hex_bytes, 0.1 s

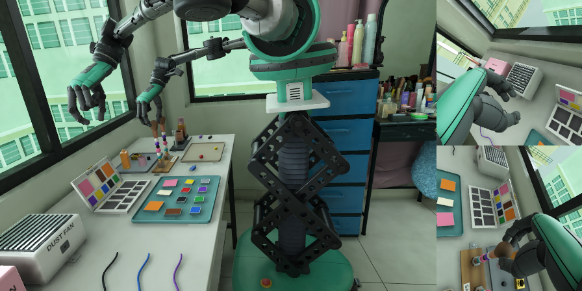R -261 218 920, 0 100 1, -68 1 -73, 25, tips 14 27 124, 24 68 125, 6 66 125, -10 41 57, -22 41 52. L -332 127 631, -1 100 0, 65 0 76, 24, tips 15 -27 125, 24 -67 126, 6 -67 125, -10 -40 66, -21 -39 60. Base. Camera 414, -3 34 94, 100 8 0

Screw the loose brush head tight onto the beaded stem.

8047FE7F47FA80BA13E60800800800800800800800800800800800800800800800800800800800800800BDE800800800800800800800800800800800800800800800800800800
